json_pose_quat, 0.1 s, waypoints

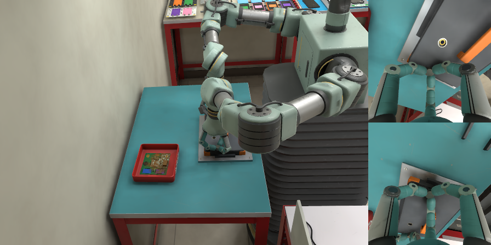R 411 14 33, -1 0 -100, -99 16 1, 13, tips 0 -14 131, 14 5 131, -11 10 131. L 410 206 33, 0 0 -100, -44 -90 0, 13, tips 0 14 131, 11 -9 132, -14 -5 132. Base. Camera 403 1055 825, 10 -78 -62, -99 -6 -9
{"right": {"position": [0.411, 0.014, 0.033], "rotation": [0.001, 0.649, -0.761, -0.002], "gripper": 0.013, "thumb": [0.000, -0.014, 0.131], "index": [0.014, 0.005, 0.131], "middle": [-0.011, 0.010, 0.131]}, "left": {"position": [0.410, 0.206, 0.033], "rotation": [0.001, 0.974, -0.225, 0.002], "gripper": 0.013, "thumb": [0.000, 0.014, 0.131], "index": [0.011, -0.009, 0.132], "middle": [-0.014, -0.005, 0.132]}, "base": [0.000, 0.000, 0.000]}

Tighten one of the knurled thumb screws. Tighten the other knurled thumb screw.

{"right": {"position": [0.412, 0.014, 0.034], "rotation": [0.002, 0.402, -0.916, 0.002], "gripper": 0.000, "thumb": [0.000, -0.007, 0.126], "index": [0.002, 0.001, 0.124], "middle": [-0.004, 0.001, 0.125]}, "left": {"position": [0.410, 0.206, 0.035], "rotation": [0.002, 0.868, -0.496, 0.001], "gripper": 0.000, "thumb": [0.000, 0.008, 0.127], "index": [0.003, 0.001, 0.124], "middle": [-0.001, -0.001, 0.124]}}
